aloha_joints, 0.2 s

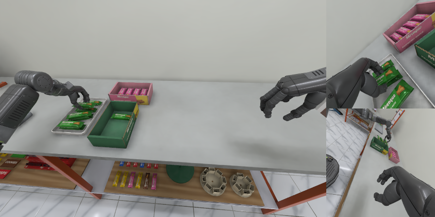R joints 85 61 -33 98 110 -99 -30, 472 -294 975, 2 4 -100, 31 95 4, 31, tips 15 24 125, 24 70 125, 6 70 125, -10 40 66, -21 39 59. L joints 75 55 -39 73 63 -71 3, 658 449 828, 3 0 -100, -100 5 -3, 29, tips 15 -24 124, 23 -69 125, 6 -68 126, -10 -40 62, -21 -39 56. Torso joints 141. Base. Head 4 28. Camera 203 7 1221, 75 6 -66, 7 -100 -2
[1.313, 0.954, -0.677, 1.270, 1.098, -1.247, 0.058, 0.30, 0.015, -0.024, 0.124, 0.023, -0.069, 0.125, 0.006, -0.068, 0.126, -0.010, -0.040, 0.062, -0.021, -0.039, 0.056, 1.484, 1.058, -0.574, 1.704, 1.916, -1.729, -0.529, 0.33, 0.015, 0.024, 0.125, 0.024, 0.070, 0.125, 0.006, 0.070, 0.125, -0.010, 0.040, 0.066, -0.021, 0.039, 0.059, 0.141, 0.000, 0.000, 0.000, 0.069, 0.489]

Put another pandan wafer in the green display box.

[1.405, 0.943, -0.675, 1.287, 1.097, -1.367, 0.081, 0.15, 0.016, -0.031, 0.123, 0.023, -0.065, 0.125, 0.006, -0.066, 0.125, -0.010, -0.040, 0.061, -0.020, -0.040, 0.055, 1.484, 1.059, -0.573, 1.704, 1.916, -1.728, -0.529, 0.33, 0.015, 0.023, 0.124, 0.024, 0.070, 0.125, 0.006, 0.070, 0.125, -0.010, 0.040, 0.066, -0.022, 0.039, 0.059, 0.141, 0.000, 0.000, 0.000, 0.068, 0.489]
